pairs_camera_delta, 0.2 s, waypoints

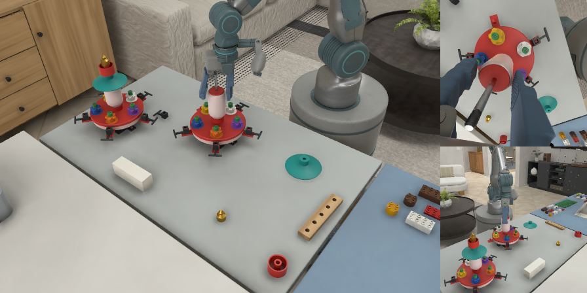R 20 -161 1261, 2 74 67, 100 -6 3, 65. Base. Camera 1640, -3 -74 -67

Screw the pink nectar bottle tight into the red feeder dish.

position x=-5 y=-4 z=+5 rotation rx=-0.5 ry=-10.0 rz=-9.1 grip=-40 | base forward=+0 left=+0 turn_left=+0.0
